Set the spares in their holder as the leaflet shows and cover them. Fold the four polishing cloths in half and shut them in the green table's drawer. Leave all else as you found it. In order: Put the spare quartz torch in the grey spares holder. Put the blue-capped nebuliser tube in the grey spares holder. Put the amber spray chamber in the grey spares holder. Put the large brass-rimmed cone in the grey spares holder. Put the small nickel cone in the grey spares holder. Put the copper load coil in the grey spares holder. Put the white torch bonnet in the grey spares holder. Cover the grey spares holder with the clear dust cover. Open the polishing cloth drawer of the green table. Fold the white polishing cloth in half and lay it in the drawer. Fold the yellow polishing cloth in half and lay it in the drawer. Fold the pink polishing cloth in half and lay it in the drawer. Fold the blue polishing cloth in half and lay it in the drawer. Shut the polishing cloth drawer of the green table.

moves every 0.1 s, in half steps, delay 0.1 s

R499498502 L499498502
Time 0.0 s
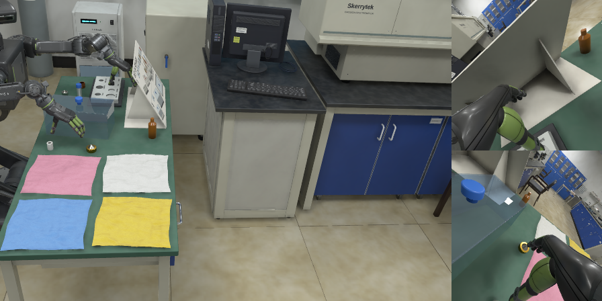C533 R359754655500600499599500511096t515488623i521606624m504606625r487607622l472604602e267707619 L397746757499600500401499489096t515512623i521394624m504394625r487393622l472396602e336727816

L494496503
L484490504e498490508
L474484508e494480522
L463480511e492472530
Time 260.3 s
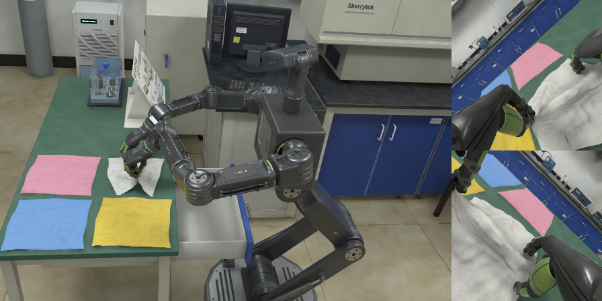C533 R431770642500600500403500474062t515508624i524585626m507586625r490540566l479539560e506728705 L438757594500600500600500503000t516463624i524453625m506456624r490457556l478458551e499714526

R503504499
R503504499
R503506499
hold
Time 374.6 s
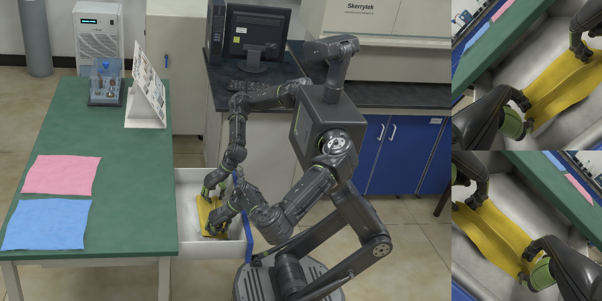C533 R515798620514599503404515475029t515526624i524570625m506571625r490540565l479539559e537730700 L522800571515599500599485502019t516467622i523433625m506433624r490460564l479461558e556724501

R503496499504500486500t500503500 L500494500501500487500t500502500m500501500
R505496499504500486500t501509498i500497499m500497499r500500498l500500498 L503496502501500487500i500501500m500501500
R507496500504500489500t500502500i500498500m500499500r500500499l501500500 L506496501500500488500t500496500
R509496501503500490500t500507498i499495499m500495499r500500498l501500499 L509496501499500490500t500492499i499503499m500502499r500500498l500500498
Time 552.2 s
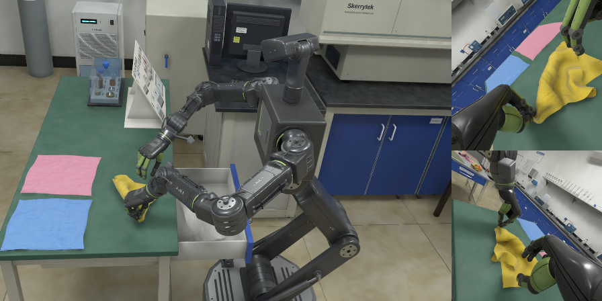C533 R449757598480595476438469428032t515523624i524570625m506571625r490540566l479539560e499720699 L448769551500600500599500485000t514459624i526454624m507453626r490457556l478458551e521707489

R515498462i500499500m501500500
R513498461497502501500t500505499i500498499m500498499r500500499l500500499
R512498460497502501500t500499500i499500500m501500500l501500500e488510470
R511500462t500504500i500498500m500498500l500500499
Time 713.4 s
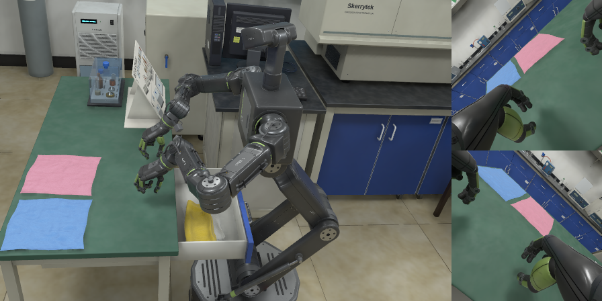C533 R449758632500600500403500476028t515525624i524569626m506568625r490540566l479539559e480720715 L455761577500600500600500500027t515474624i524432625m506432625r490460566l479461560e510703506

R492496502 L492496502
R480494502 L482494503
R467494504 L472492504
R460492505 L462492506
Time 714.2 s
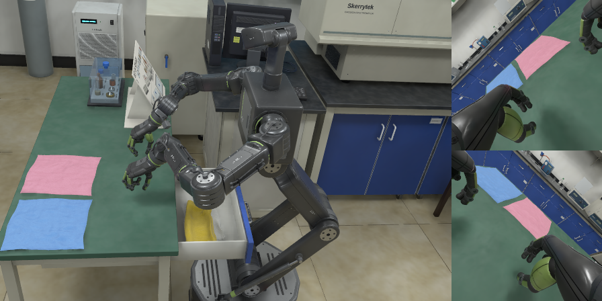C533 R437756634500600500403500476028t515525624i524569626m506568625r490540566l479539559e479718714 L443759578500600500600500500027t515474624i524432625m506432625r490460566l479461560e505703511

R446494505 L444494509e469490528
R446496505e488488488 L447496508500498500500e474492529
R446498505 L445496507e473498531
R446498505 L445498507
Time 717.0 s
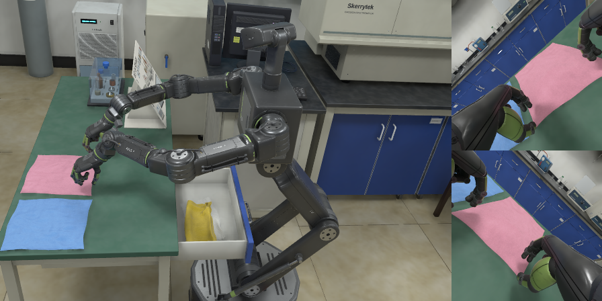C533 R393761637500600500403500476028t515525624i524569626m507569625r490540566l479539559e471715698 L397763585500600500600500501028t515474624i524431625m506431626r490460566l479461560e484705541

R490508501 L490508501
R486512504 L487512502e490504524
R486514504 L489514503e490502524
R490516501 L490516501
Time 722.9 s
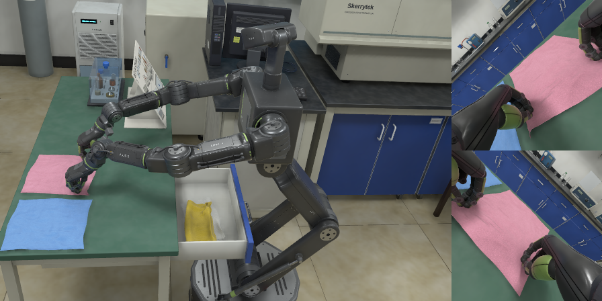C533 R385770637502600501403502475000t516552621i523559625m505541621r491540561l480539555e470717687 L389773585502600500600498501000t516450623i524443624m506448624r490459557l478458551e481710554

R503484502t500506497i500493498m500503501r499500500l500501500 L504484500t500490496i499505499m500505498r500500501l501501501
R506484501t498493501i500497499m501511503r499500504l500500503 L506482501t499505500i499500500m500497500r500501506l501501503
R509486501t498479503i500506501m502523505r500500504 L509484501499500502500t499517501i500492501m500487501l501502507
R510488499t498484503i500500501m501515505 L509486501t499514501i500498501m500494501
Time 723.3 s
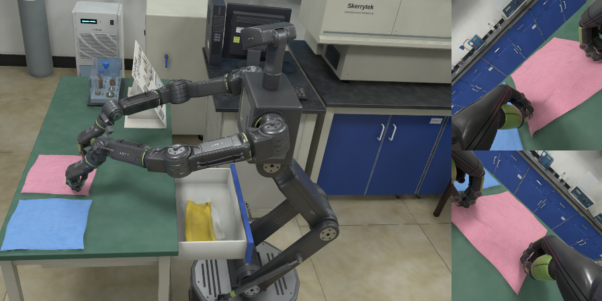C533 R385768637501600500403501476000t517551622i524560625m505543621r490540561l479540555e470716689 L389771585502600500600498501000t516452623i524443625m506447624r490459558l479459552e482708552

R509490501t497477502i500511501m501521503r500500502l500500502 L509490501501500503500t499521501i500488500m500486501r500500502
R509490501499500502500m499512500r500500502 L509492501i500491500r500500502l500501502
Rr500500502l500500502 L507496500m500492500r500500502
Rt500496500l500500502 Lr500500502
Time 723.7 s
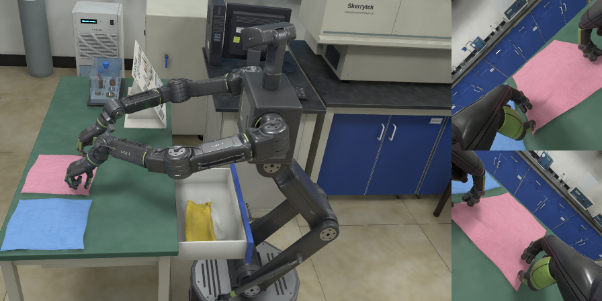C533 R386767637501600500403500476026t515527624i523568626m507567625r490540564l479539558e470716691 L391769585500600500600500501026t515473624i523432625m506432625r490459563l479460558e482708549

Rm500501500r500501501 Lr500500502l500500501
hold
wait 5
R504500500 L501502498
R507504500 L500506500
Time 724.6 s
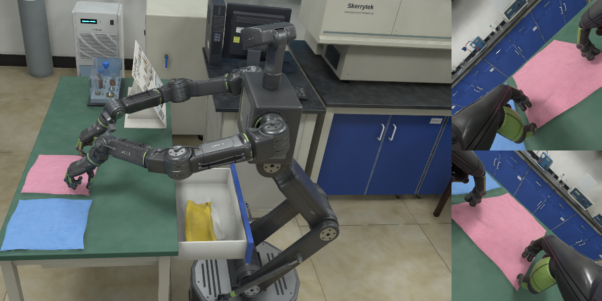C533 R387767637500600500403500476033t515523624i523571626m506571625r490541566l478539560e470716692 L391769585500600500600500501032t515477624i524429626m506429625r490460566l478461560e482708549

R507508500 L497508501
R509510501502498501500 L496510500
R509510501 L498510499
R507506500 L499506497
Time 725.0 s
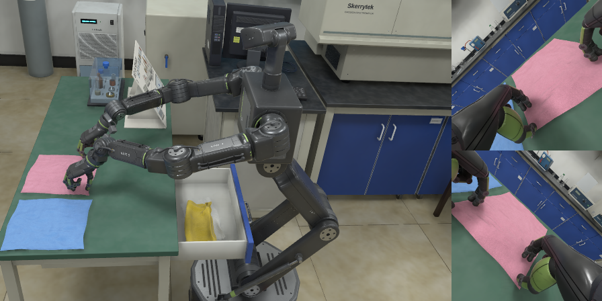C533 R388768637500600500403500475033t515523624i523571626m506571625r490541566l478539560e471717692 L390771585500600500600500501032t515477624i524429626m506429625r490460566l478461560e482709551

L501502498
R503498499
hold
hold
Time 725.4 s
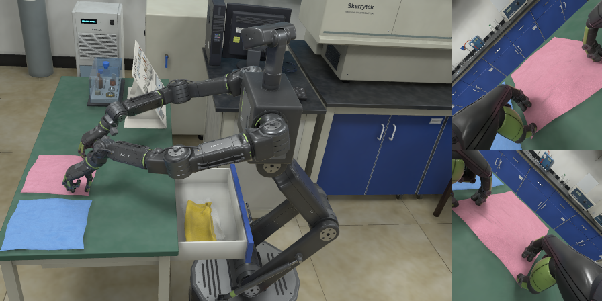C533 R388770637500600500403500475033t515523624i523571626m506571625r490541566l478539560e471718693 L389772585500600500600500501032t515477624i524429626m506429625r490460566l478461560e482710552

hold
hold
L504496500
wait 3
R503500499 L503498499
R503504499 L503502499
R502506501 L503506499
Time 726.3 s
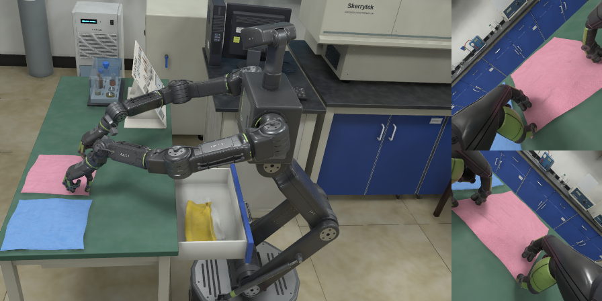C533 R388770637500600500403500475033t515523624i523571626m506571625r490541566l478539560e471718692 L389772585500600500600500501032t515477624i524429626m506429625r490460566l478461560e482710552

R502506501 L503506499
R504508500 L504508500
hold
Ri501500500 L503510499
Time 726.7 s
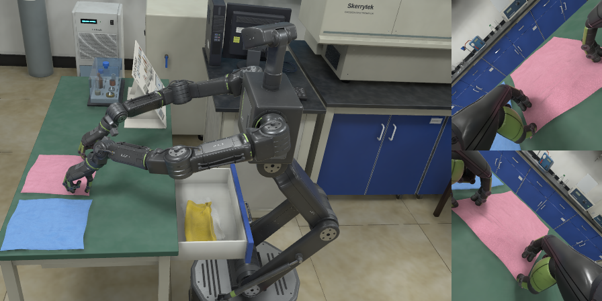C533 R388770637499600500403499475033t515523624i523571626m506571625r490541566l478539560e471719692 L389773585500600500600500501032t515477624i524429626m506429625r490460566l478461560e482710553

R502510501
Rt501500500
Ri500501500
Lm500499500
hold
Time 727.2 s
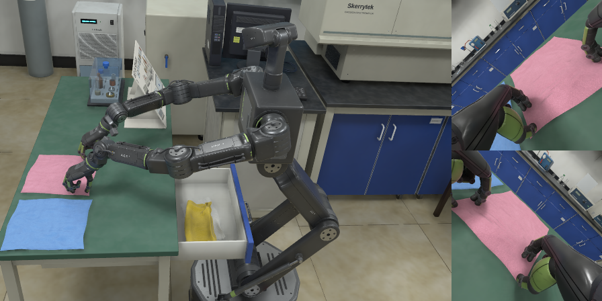C533 R388770637499600500403500475033t515522624i524570625m506570625r490541566l478539560e471719692 L389773585500600500600500501033t515477624i523430625m506429625r490460566l478461560e482710553

R504510500
Rt500501500m500501501
Li501499500
Rm501501501
R504510500500500500500 Lt501500501
Rt501505500i500498500m500498500 L503508499t501495500i500502500m500502500
R503510499500500500500t501515497i499493499m500493498r500500498l501500498 Lt502485497i499507499m500507499r500500498l501500498
R500510500t502525493i499488497m499488496r500500497 L500510500t503475492i498513497m499512496r500500497
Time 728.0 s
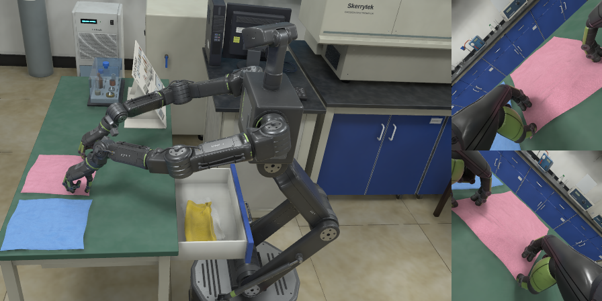C533 R388770637499600500403499475033t515523624i524570625m506570625r490541566l478539560e471719692 L389773585500600500600500501032t514477625i524429625m506429625r490460566l478461560e482710553

R498510499t503530490i499487496m499487495l501500497 L497508498t503470490i498514496m499513495r500500497l501500497
R497508498i499490497m500491497r500500497 L498508499i499512497m500509497r500500497
R500506500t501509497m500495499r500500497l501500497 L501506498t501493498i499509498r500500497l501500497
Rt500499502i499496500m500499501r500500497 L505506499t498520508i501493503m501492505r500500504l500500503
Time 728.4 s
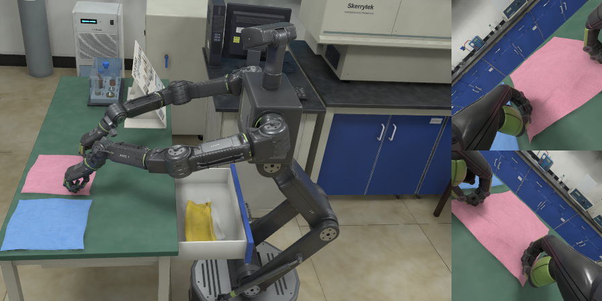C533 R387771637499600500403499475000t517549616i523558622m506556621r490540563l479539557e471719691 L388774585500600500600500501000t517450616i523441623m506443621r490460562l479461557e482710554

R503506502t498484507i501507503m500506504r500500504l500500504 L505506499t499511506i500497502m500497503r500500503l500500502
Rt499492504i500502501m500502502r499500503l499500503 L504508498t498514505i501497502m500497503r500500504l500500503
R499508502t499491504i501505502m501504502r499500504l499500504 L499510497t500500501m500500501r500500501
R497510501t500502500i500502501m500500501r500501500l500500499 Lt500494499i500501500m500502500r500499498l500499498
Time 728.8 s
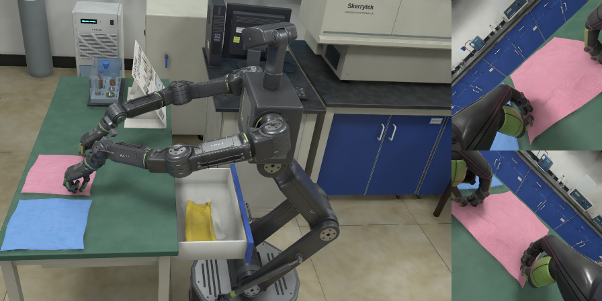C533 R387771637498600500403498475002t516541621i523558623m506558623r490540564l479539558e471719691 L388773585499600500600501501006t516462623i523441624m506440624r490460565l479461559e482711555

Rt501507498i500499500m500497499r500500497l501500497 Lt500492498m500502499r500500497l501500497
Ri500499500m500497499r500500497l501501497 Lt500495499m500501500r500500497l501500497
Rt500506498r500500497l501501498 Lt500500501i500499500r500500497l501500498
Rt500502500i500501501m500500501r500500497l501501498 L504510498t499511503i501496502m500497502r500500502l500500503
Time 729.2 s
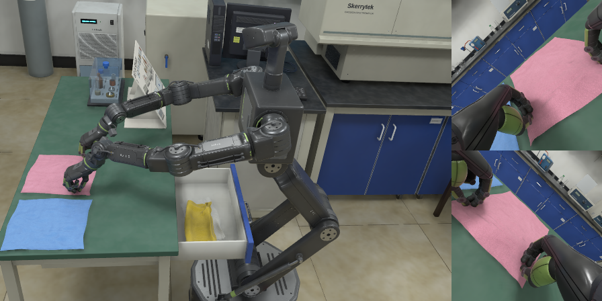C533 R387771637499600500403499475002t516540622i523558623m506557623r490540563l479539556e471719690 L387773585499600500600501501000t516457622i523442624m506442624r490460563l479461557e481711557

Rt499488504i501505503m500505503r500500505l500499504 Lt499512503i501495503m500495503r500501503
R503498499500500500500i502506503m500507503 L503498499500500500500t499514503i501494503m500494503
Rt499488503i502507503m500508503 Lt499513502i501493502r500500502
R500502500t499490502i502506502r500500501 Lt500510501i501494501m501495501
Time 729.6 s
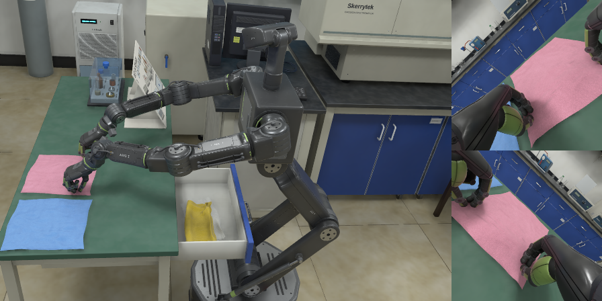C533 R386771637498600499403498475003t516539623i523558624m506558624r490540565l479539558e471719690 L387773585499600500600501501007t515464624i523442625m506441625r490460565l479461559e481710556

Rt499491502i501505502m501504502 L503502499t500507501i501495501m501496501
Rt499492502m501504502
L505502499
R506504501m500502501 L507502500t500503501
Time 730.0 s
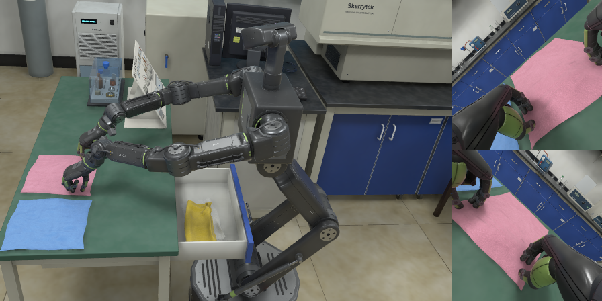C533 R386770637498600499403498475014t515532624i524562626m507562626r490540566l479539560e471718690 L387773585499600500600501501017t515470625i524438626m507438626r490460566l479461559e481710556

R511504502501500498500 L512502500t500502501m500499501
R515504502m500501500 L518502501t500501500i501499500
R521504503t500497500i500500499 L524504502499500497500t500500501i500501500m500501500
R527504502500500496500t500499500i499498499m500497499 L531504502500500496500t500498500i499503499m499503499
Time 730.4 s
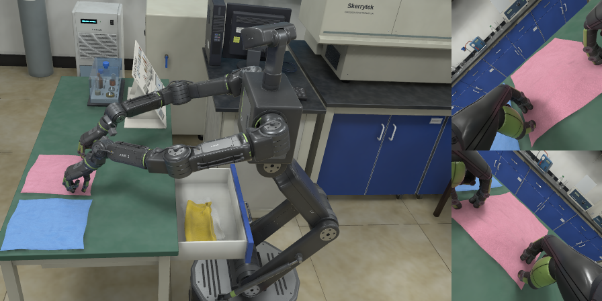C533 R387770637498600499403498475020t514529625i525564627m507565627r490540566l479539560e471719692 L388773585499600500600501501021t515472625i524436626m507435627r490460566l479461559e482710553

R527504502i499497499m500496499 L533504503500500496500t500496499m499506498
R527504502502500497500t501502500 L532504500500500496500m499506499
R526504503502500497500t501504500m500496499 L531502502i500501500m500506499
R526504503t501504499m499496499 L531502502t500499500m500505499
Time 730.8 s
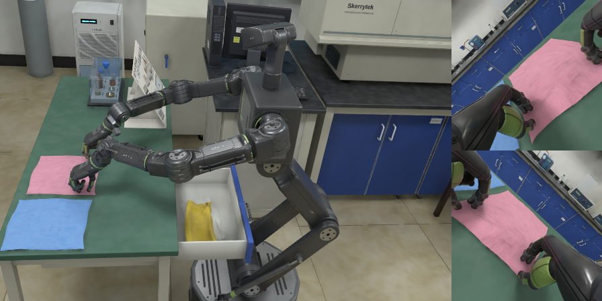C533 R391770637500600499403499475019t514529625i524562626m507564626r490540566l479539560e472720695 L393773586501600500600499501016t515469625i524438625m506436626r490460566l479461559e483711548

R526504503m499496499 L531502502
R527502502m500496499 L531502502
R526504503 L531502502
R526504503t500499500 L531502502m500498500
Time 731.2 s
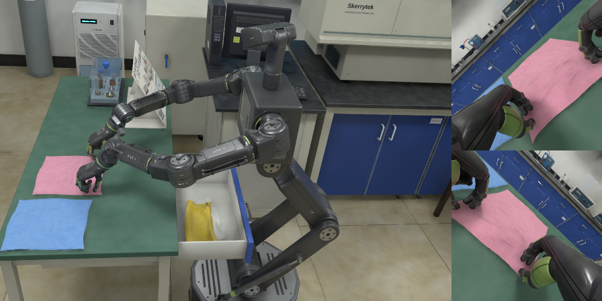C533 R396770638500600500403500475012t515534624i524562626m506561625r490540566l479539560e474721699 L399773587501600500600499501013t515467625i524438626m506441625r490460566l479461559e485711542

R529504503i500497499m500501500 L530502501i500503499
R529504503 L530502501
R526504503i500495498m500502500 L530502501i499504499
R522504501 L527502502
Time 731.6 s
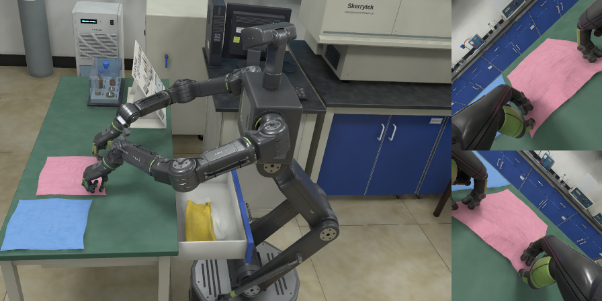C533 R400770638500600500403500475013t515533624i524563626m506560625r490540566l479539560e475722702 L405773587501600501600499501013t515467625i524438626m506440625r490460566l479461559e487711538

R520502502i499496499 L522502501
R516502500 L518502501i500503499
R512504500i500501501 L513502501
Ri500502501m500499501
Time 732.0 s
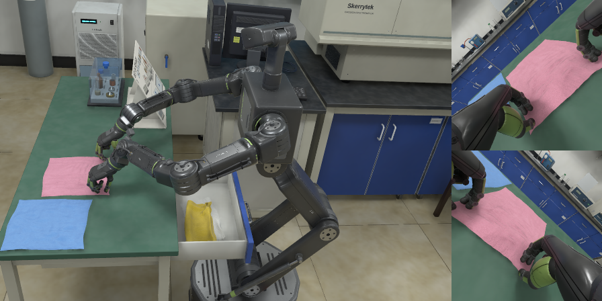C533 R404771639500600500403500475012t515533624i524559624m507562625r490540566l479539560e476722704 L409773588501600501600499501013t515467625i523438626m506439625r490460566l479461559e489712535

hold
Ri500502500
R506504501m500498500
Lt500502500
Rm499497500
R504504500
R503500499 L502496501m501500501
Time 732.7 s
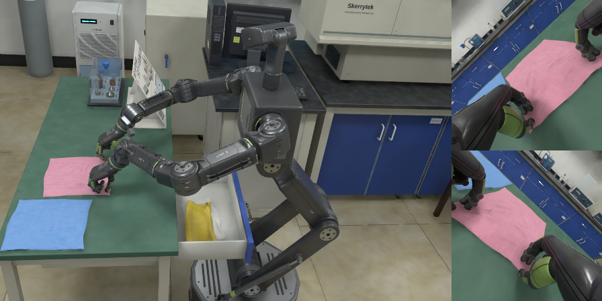C533 R404770639500600500403500475014t515533624i523561625m506562626r490540566l479539560e476722705 L410773588502600500600498501013t515467624i524440625m506439625r490460566l479461559e489712535

R500496500500500496500m500497499 L498492499499500497500
R496490500501500494500m500497499 L494486499i499500500
R490486497m500499499 L491484499499500497500t500499500i500498501
R485488494501500498500m500501500 L487488499m499500499
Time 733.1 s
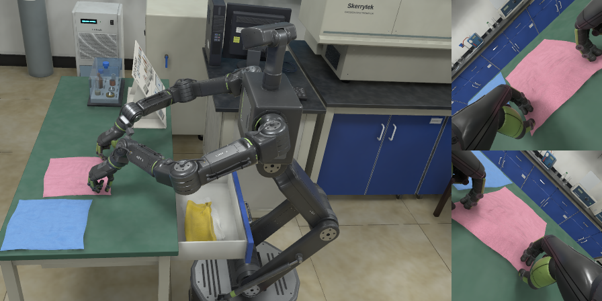C533 R404770639503600501403503475012t515533624i523561625m506559625r490540566l479539560e476722704 L409772588503600500600497501013t515468624i523441625m507439626r490460566l479461559e488711535

R480494495501500498500 L484492500
R475496495499500497500m501502500 L482494499501500498500
R474496494499500497500 L480496498
R475496495501500498500 L481498501
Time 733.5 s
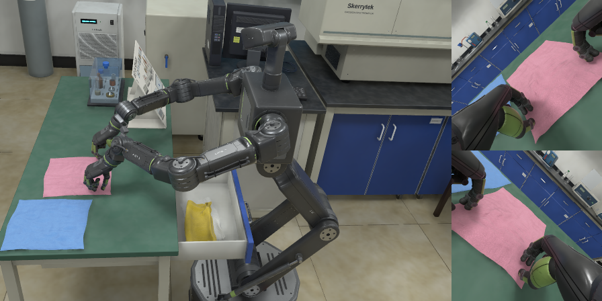C533 R399769637505600501403505475013t515533624i523561625m506560625r490540566l479539560e474720699 L405771587505600500600495501013t515467624i524439626m506439625r490460566l479461559e487710538

R479498492 L482498499
R483504493 L487502499
R489506496 L490506501
R492506498 L493508500
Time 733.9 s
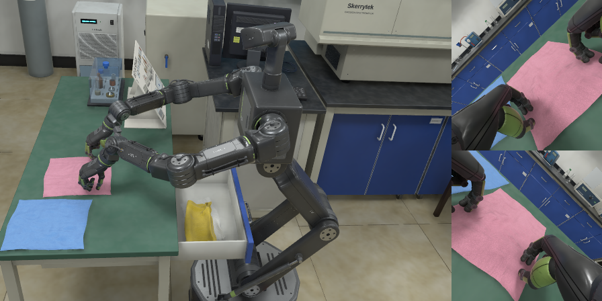C533 R394769636506600501403506475013t515533624i523561625m507561625r490540566l479539560e472719694 L401771587505600500600495501013t515467624i524439626m506439625r490460566l479461559e485710542

R496504500 L496504500
R498502499 L500502500498500499500
hold
hold
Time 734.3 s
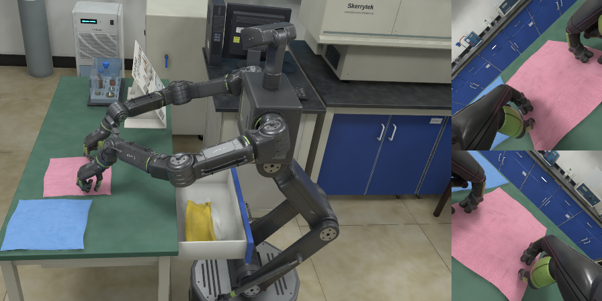C533 R392770636506600501403506475012t515533624i523560625m507561625r490540566l479539560e471719692 L400773587506600500600494501013t515467624i524439626m506439625r490460566l479461559e485711544

Ri501501501
Rm499501501
L501498498
hold
Ri500502501
hold
Rm501500500
hold
Ri501503500
hold
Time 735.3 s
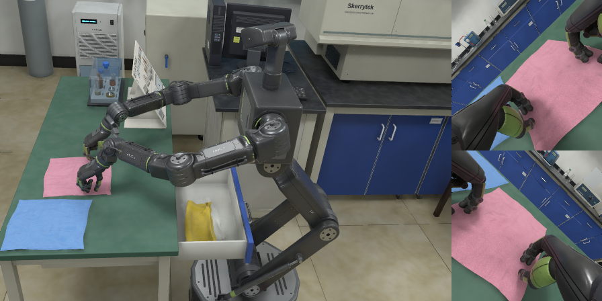C533 R392770636506600501403506475012t515533624i524560625m507561625r490540566l479539560e471719692 L400773587506600500600494501013t515467624i524439626m506439625r490460566l479461559e484711544

L503500499
Ri500503501
hold
Rm499500500
hold
L501502498i500500499
hold
L503500499
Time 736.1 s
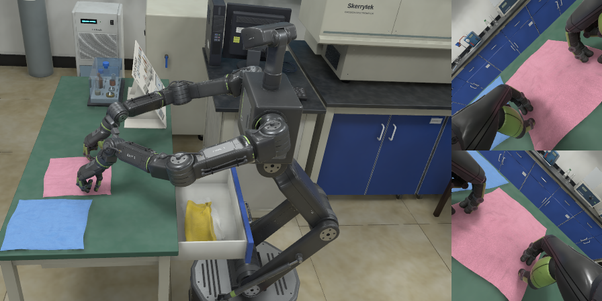C533 R392770636506600501403506475013t515533624i524561625m506561625r490540566l479539560e471719692 L400773587505600500600495501012t515467624i524440625m506439625r490460566l479461559e484711545

hold
R504500500m501500500 L505500499
R513500501 L512500500i500500501m501500501
R524500502i501503501 L522500501
R537500503 L536500502
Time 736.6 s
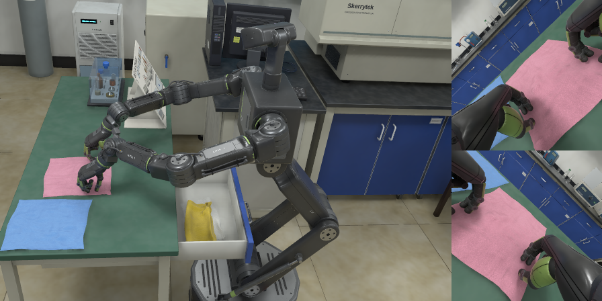C533 R393770636506600501403506475014t515533624i524563626m507561625r490540566l479539560e472719693 L400773587505600500600495501013t515467624i524439625m506438625r490460566l479461559e485711544

R549502503i500498500 L545502506m500501500
R557502505i500496499 L554502506
R561500506i499495499 L559500506i499504499
R563500507i499494498 L560500507
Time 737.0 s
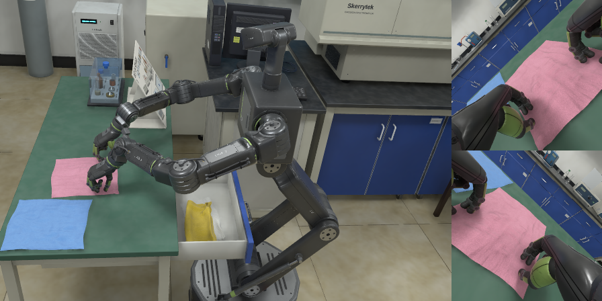C533 R403770637505600501403505475015t515533624i525565626m507561625r490540566l479539560e474722700 L410773588505600500600495501014t515467624i524437626m507439626r490460566l479461559e488712537

R561498506i499495499 L560500507500500500500
R559498506 L559498506i500502499
R559498506i500500501 L557498505i501500500m499500499
R560498505i500501500 L557498505i500499500
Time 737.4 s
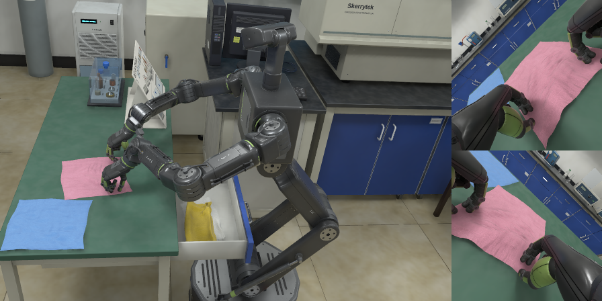C533 R416770638505600501403505475012t515533624i523559625m507561625r490540566l479539560e479724708 L423773590505600499600495501012t515467624i523441625m507439626r490460566l479461559e492714530

R560500505i500501500 L557498505
R560502505 L557498505i500499500
R561500506 L556500507
R561502506 L554500506
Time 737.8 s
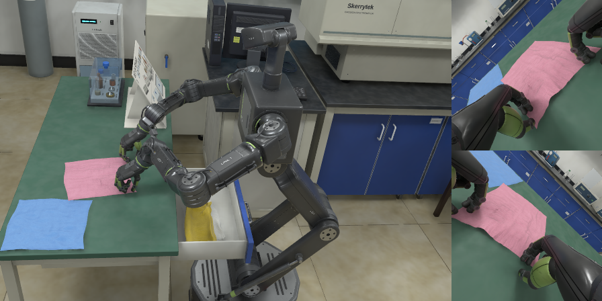C533 R429770639505600501403505475013t515533624i524562626m507561625r490540566l479539560e483726714 L435773591505600499600495501013t515467624i524440625m506439625r490460566l479461559e496715525

R559500506i500499499 L554502506
R553500505 L551502504
R544500505 L544504505501500498500
R533498503 L533502503
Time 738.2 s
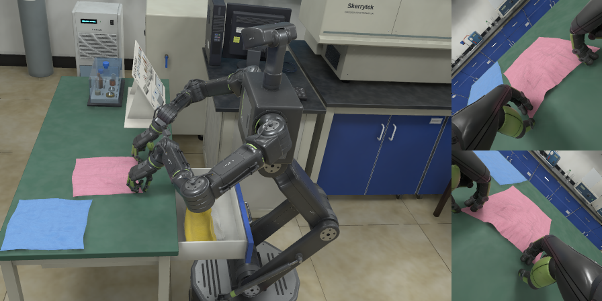C533 R441771641505600501403505475013t515533624i524561625m507561625r490540566l479539560e487728718 L445773592505600500600495501014t515467624i524437626m506439625r490460566l479461559e499717522

R522498501 L524502502i499504499
L513502501
hold
Li500504499
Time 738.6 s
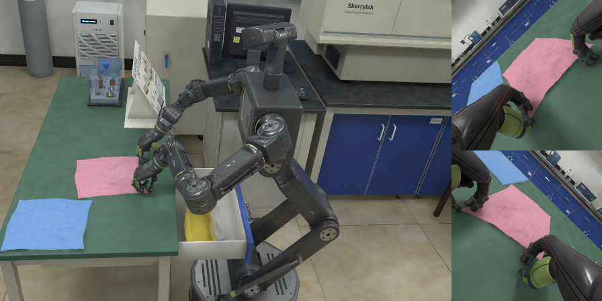C533 R445771641506600501403506475013t515533624i524561625m507561625r490540566l479539560e488729720 L449773593505600500600495501013t515467624i524438625m506439625r490460566l479461559e500718521

hold
R501496498 L503500499i500504500
R498490499 L502494501
R496482500 L497490501t500501500
R491476499500502500500 L491482499i500500499
